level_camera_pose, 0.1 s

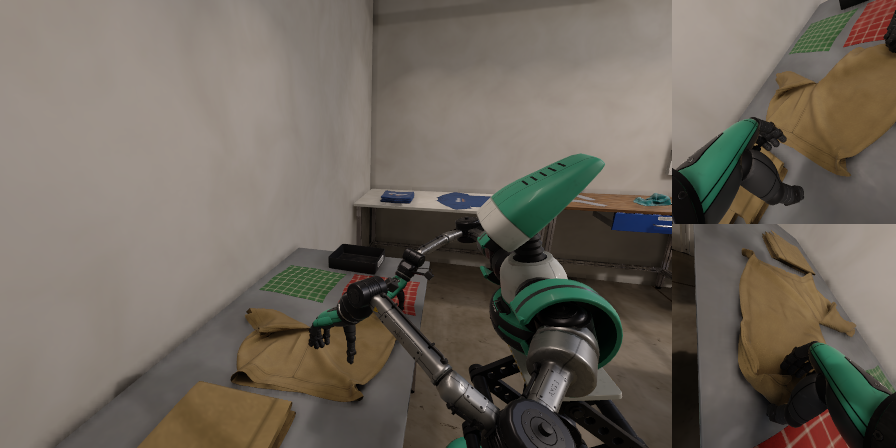R 191 657 1053, 0 100 0, -88 0 -47, 55, tips 15 12 125, 21 82 126, 4 82 125, -13 83 122, -28 85 109. L -4 509 670, -1 100 -1, 68 0 -73, 71, tips 15 -4 125, 21 -89 126, 4 -90 125, -12 -90 121, -28 -91 108. Base. Camera 681, 0 29 96, 100 1 0
R548664513500600500412500453055t500500500i500500500m500500500r500500500l500500500 L499627418499600499568500427071t500500500i500500500m500500500r500500500l500500500 B500500500

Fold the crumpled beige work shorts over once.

R548664513500600500412500453056i500499500m500499499r500499500l500499500 L499627417499600499568500427071m501500500
